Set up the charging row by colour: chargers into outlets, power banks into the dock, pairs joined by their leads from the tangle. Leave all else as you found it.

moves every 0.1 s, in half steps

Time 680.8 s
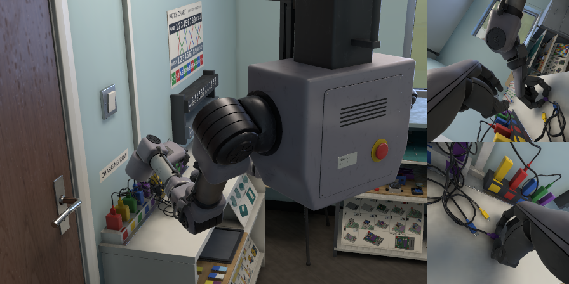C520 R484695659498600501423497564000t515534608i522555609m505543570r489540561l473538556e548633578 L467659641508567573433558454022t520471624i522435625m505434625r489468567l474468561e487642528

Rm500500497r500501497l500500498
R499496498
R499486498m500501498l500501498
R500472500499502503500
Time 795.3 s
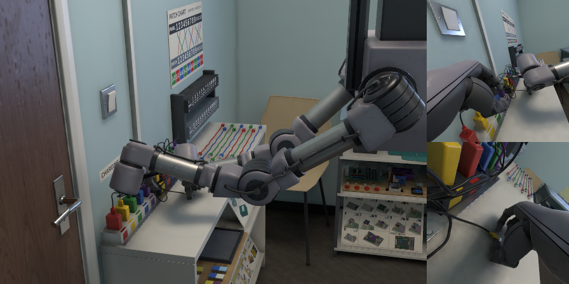C520 R475695658499600503521497598009t516529608i522563609m505544574r489540566l473538559e550635618 L451649588527579556532547418023t520472624i522434625m505434625r489468567l474468561e523624529

Rt500504500i500495500
Rt500504500
Rt500503500i500495500
Ri500495500
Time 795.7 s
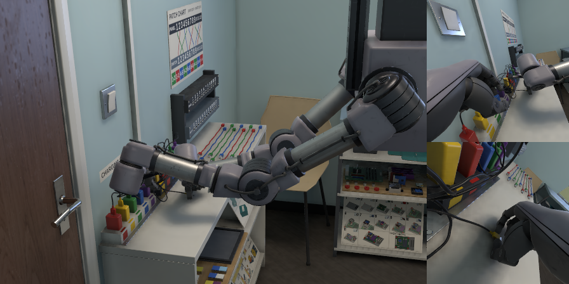C520 R475695658499600503521497598002t516534608i522557609m505544574r489540566l473538559e550635618 L451649588527579556532547418023t520472624i522434625m505434625r489468567l474468561e523624529

Rt500502500i500495500
Rt500499500i500499499
Rt501502499i500498498m500500498r500500498l500500498
Rm500500497r500500497
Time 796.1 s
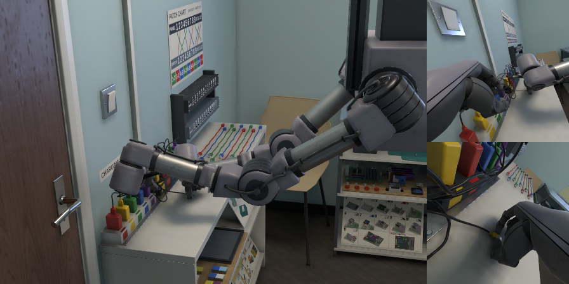C520 R475695659499600503521497598002t516533608i522556609m505544573r489540566l473538559e550635618 L451649588527579556532547418023t520472624i522434625m505434625r489468567l474468561e523624529

Rt501504499i500496499m500500497r500500497l500500498
Rt500504499m500500497r500500497l500500498
Rm500500497r500500497l500500498
Rt500504499i500496498m500500497r500500497l500500498
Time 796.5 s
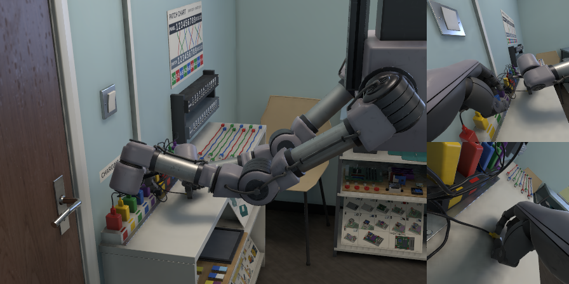C520 R476695659499600503521497598000t515534608i522555609m505544569r489540561l473538555e550635618 L451649588527579556532547418023t520472624i522434625m505434625r489468567l474468561e523624529

Rm500500497r500500497l500500498
R502496499m500500497r500501498l500501498 L503504501501498502500
R502488499 L506512506502492503500
R502476499 L513520509504488507500
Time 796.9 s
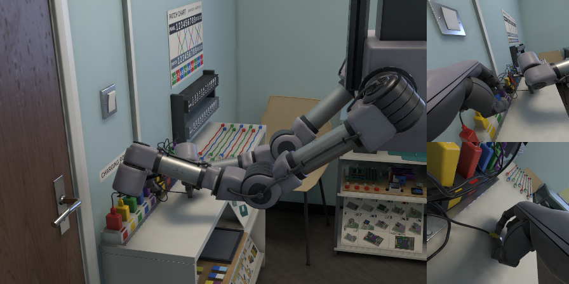C520 R476694658499600503521497598000t515534608i522555609m505544565r488541558l473539553e550636617 L451651589523578557534549420023t520472624i522434625m505434625r489468567l474468561e525627529

R502466499m500501499r500501499l500501499 L516524511505484508500
R511462498 L518520510505484508500
R527458495 L518520510505484508500
R542462492 L516518511505484508500
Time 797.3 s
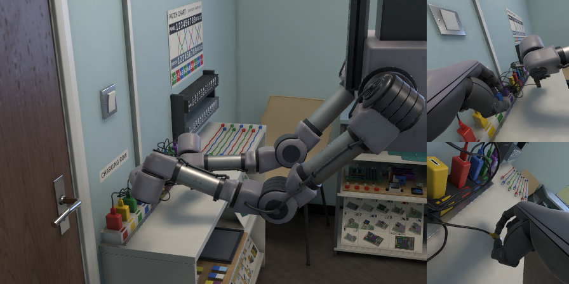C520 R478686658499600503521497598001t515534608i522555609m505545565r488542558l472540552e554639615 L454655591513578562539553425023t520472624i522434625m505434625r489468567l474468561e535637530

R548470494 L514516508505486508500
R536478494 L509510504503490505500
R517490497 L504504502
hold
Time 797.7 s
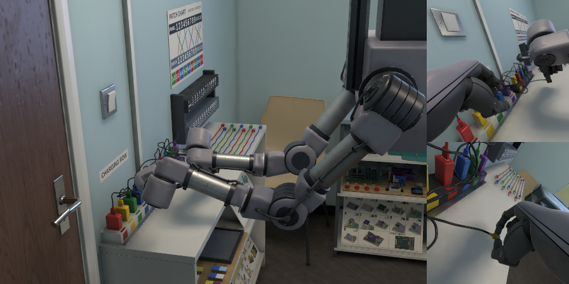C520 R486682657499600503521497598001t515534608i522555609m505545564r488542558l472540552e560643612 L456657592505576564543557429023t520472624i522434625m505434625r489468567l474468561e541642531

hold
R498500501500502500500
hold
hold
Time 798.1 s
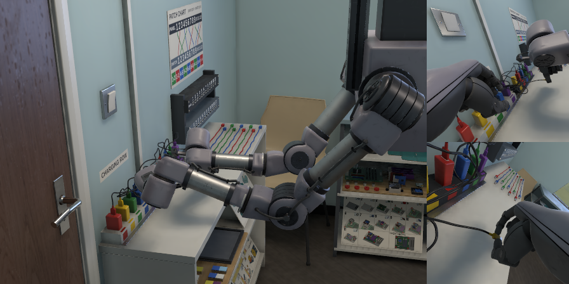C520 R485682657499600503522497597001t515534608i522555609m505545564r488542558l472540552e559643613 L456657592505576564543557429023t520472624i522434625m505434625r489468567l474468561e541642531

B500496496
B499484483
B498468466
R504498514 B496454453
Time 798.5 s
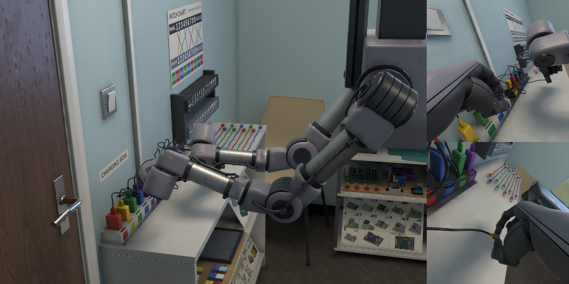C520 R493682672500600503528497596001t515534608i522555609m505545564r488542558l472540552e563643621 L460657610509577564538556427023t520472624i522434625m505434625r489468567l474468561e540642541

B495449448
B495452450
L500502493500500500500 B497461460
B499477476
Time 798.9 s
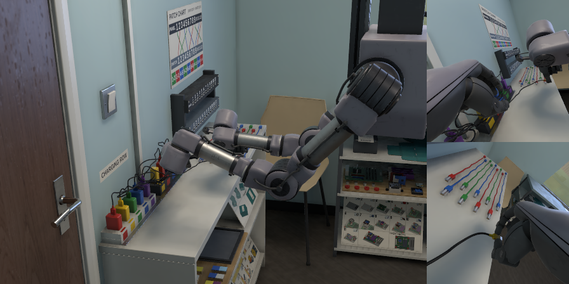C520 R515682707500600503541497591001t514534608i522555609m505545564r488542558l472540552e577643647 L473657650518576562528557423023t520472624i522434625m505434625r489468567l474468561e543642570

hold
hold
hold
hold
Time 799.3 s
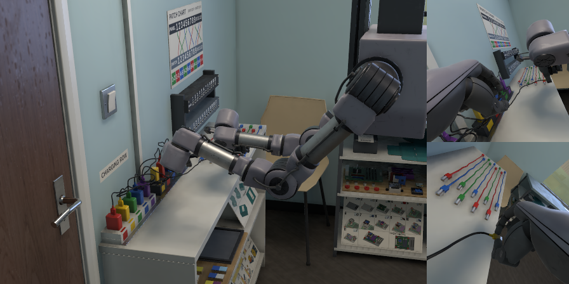C520 R515682706500600503541497591001t514534608i522555609m505545564r488542558l472540552e579643649 L473657649518576562527557422023t520472624i522434625m505434625r489468567l474468561e544642573

Rt503504499
hold
hold
hold
